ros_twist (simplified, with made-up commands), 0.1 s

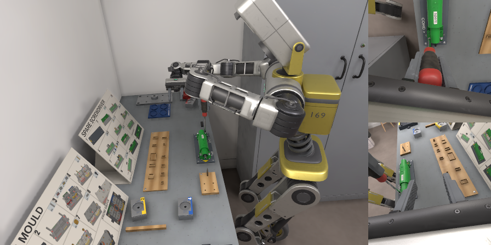R 544 -188 192, -21 86 -47, 97 24 0, 50. L 379 -140 177, 0 0 -100, 100 5 0, 29. Base. Camera 128 903 758, 28 -81 -52, -96 -29 -7

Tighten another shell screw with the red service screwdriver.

right_twist: {linear: {x: 0.000, y: 0.000, z: 0.000}, angular: {x: 0.00, y: 0.00, z: 0.00}}
right_gripper: {position: 0.050}
left_twist: {linear: {x: 0.001, y: -0.005, z: 0.000}, angular: {x: 0.01, y: 0.00, z: -2.25}}
left_gripper: {position: 0.022}
cmd_vel: {linear: {x: 0.000, y: 0.000}, angular: {z: 0.00}}
